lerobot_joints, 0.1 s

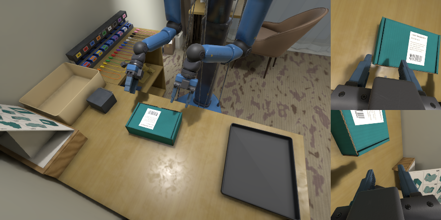R joints 2 -12 114 19 -46 -112, 541 -181 972, 82 20 -53, 51 13 85, 50. L joints -25 -6 120 -14 -82 40, 486 85 979, 58 -1 -82, 24 -96 17, 60. Torso joints 763. Base. Camera 873 312 1543, -45 -37 -81, -55 83 -8
{"right_j1.pos": 2.2, "right_j2.pos": -12.4, "right_j3.pos": 113.6, "right_j4.pos": 19.0, "right_j5.pos": -45.7, "right_j6.pos": -112.2, "right_grip.pos": 53, "left_j1.pos": -24.9, "left_j2.pos": -5.5, "left_j3.pos": 120.2, "left_j4.pos": -13.9, "left_j5.pos": -82.1, "left_j6.pos": 39.8, "left_grip.pos": 64, "t1.pos": 763.4, "forward.pos": 0.0, "left.pos": 0.0, "turn_left.pos": 0.0}

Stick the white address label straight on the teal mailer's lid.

{"done": true}
